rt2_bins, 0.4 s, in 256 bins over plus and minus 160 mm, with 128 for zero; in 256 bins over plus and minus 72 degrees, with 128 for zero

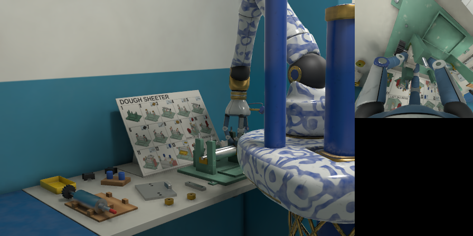R 412 93 99, -8 8 -99, -51 85 11, 21, tips 0 -22 148, 12 12 150, -11 12 149. Base. Camera -976 555 407, 97 -17 -15, -18 -98 -3

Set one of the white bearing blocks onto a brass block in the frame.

0 128 127 128 128 128 128 199 128 112 132 136 138 131 121 137 130 128 128 128
